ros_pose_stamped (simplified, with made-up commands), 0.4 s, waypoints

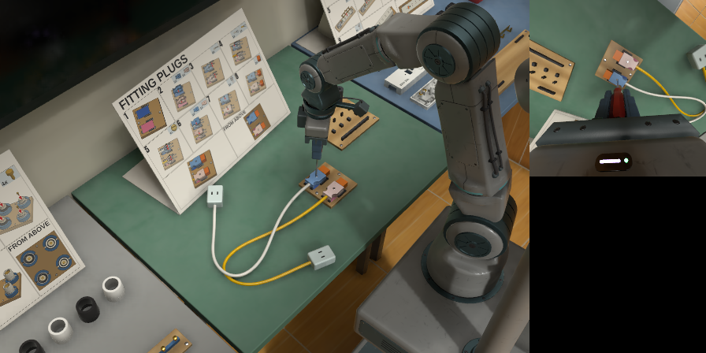R 449 -12 879, 0 0 -100, -52 85 0, 20. Base. Camera -127 784 1932, 44 -48 -76, -75 -66 -2
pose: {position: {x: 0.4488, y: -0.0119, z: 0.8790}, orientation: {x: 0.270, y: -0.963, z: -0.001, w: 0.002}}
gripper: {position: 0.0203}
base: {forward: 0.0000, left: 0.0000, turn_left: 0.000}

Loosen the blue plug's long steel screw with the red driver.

pose: {position: {x: 0.4494, y: -0.0132, z: 0.8776}, orientation: {x: 0.260, y: -0.966, z: 0.000, w: 0.002}}
gripper: {position: 0.0148}
